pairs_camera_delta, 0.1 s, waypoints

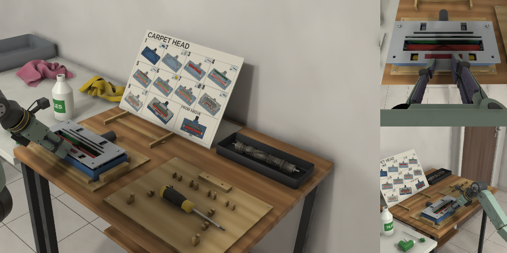R -367 55 1196, 39 45 80, 76 34 -56, 35. Base. Camera 706, 4 -87 -48

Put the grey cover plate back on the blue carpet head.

position x=+0 y=+6 z=+3 rotation rx=+0.1 ry=-0.1 rz=+0.4 grip=-35
